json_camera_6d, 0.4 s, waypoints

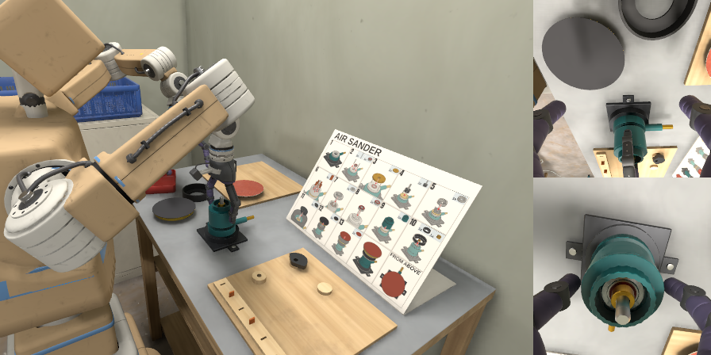R -117 87 877, -5 91 41, -65 -34 68, 76, tips 0 -47 146, 0 46 146. L -230 -33 991, 14 98 13, 83 -19 53, 106, tips 0 61 146, 0 -61 147. Base. Camera 524, 5 -91 -41
{"right": {"position": [-0.117, 0.087, 0.877], "rotation": [-0.758, 0.230, -0.611, -0.651, -0.342, 0.678], "gripper": 0.076, "thumb": [0.000, -0.047, 0.146], "index": [0.000, 0.046, 0.146]}, "left": {"position": [-0.230, -0.033, 0.991], "rotation": [-0.541, -0.034, 0.840, 0.829, -0.187, 0.527], "gripper": 0.106, "thumb": [0.000, 0.061, 0.146], "index": [0.000, -0.061, 0.147]}, "base": [0.000, 0.000, 0.000]}

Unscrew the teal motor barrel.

{"right": {"position": [-0.117, 0.087, 0.877], "rotation": [-0.997, -0.029, -0.068, -0.050, -0.412, 0.910], "gripper": 0.064, "thumb": [0.000, -0.041, 0.146], "index": [0.000, 0.040, 0.146]}, "left": {"position": [-0.230, -0.033, 0.991], "rotation": [-0.546, -0.036, 0.837, 0.826, -0.192, 0.530], "gripper": 0.106, "thumb": [0.000, 0.061, 0.146], "index": [0.000, -0.061, 0.147]}, "base": [0.000, 0.000, 0.000]}
